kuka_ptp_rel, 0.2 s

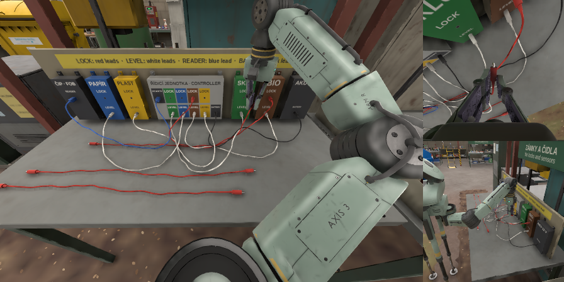R joints 62 112 -64 83 108 -115 59, 706 -149 169, 6 -3 -100, -49 -87 0, 12. Torso joints 521. Base. Head 0 42. Camera 240 0 408, 74 0 -67, 0 -100 0

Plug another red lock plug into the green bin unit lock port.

PTP_REL {A1 -1.51, A2 0.56, A3 -1.84, A4 -2.56, A5 0.00, A6 1.05, A7 -9.27}
GRIP(0.0)
SET_torso({t1 1.3})
